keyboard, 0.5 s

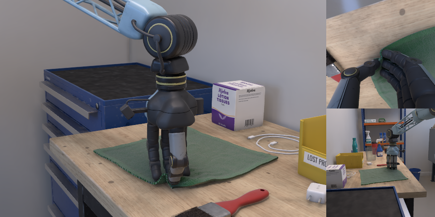R 21 349 831, 2 100 0, -22 0 97, 2, tips 0 -13 175, 30 12 177, 0 13 178, -30 9 177. Camera 1279, 0 25 97, 100 0 0

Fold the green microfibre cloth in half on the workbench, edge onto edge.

> a3 r19 w10 x2 thumb 0 -6 3 index 0 3 1 middle 0 3 1 ring 0 2 1
